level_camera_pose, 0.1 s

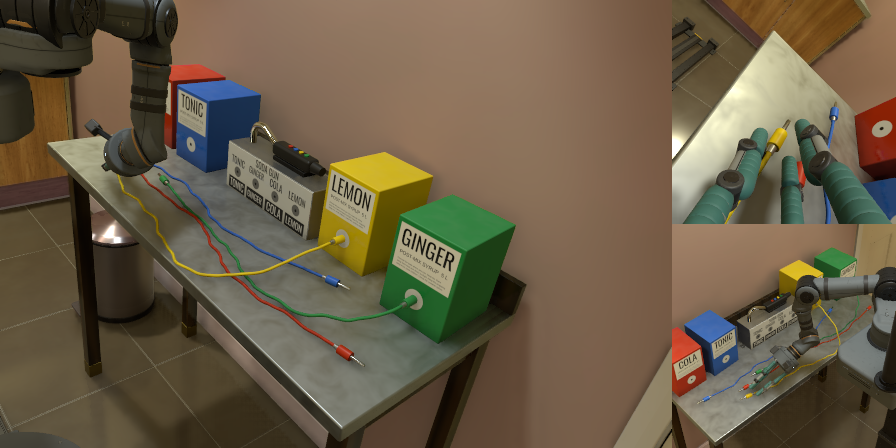R -451 566 1223, -47 48 74, -26 -88 40, 34. Camera 605, 7 47 88, 99 -15 0
R387641556453548574474412540034

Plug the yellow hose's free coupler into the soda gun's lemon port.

R386644559455547575475412540034
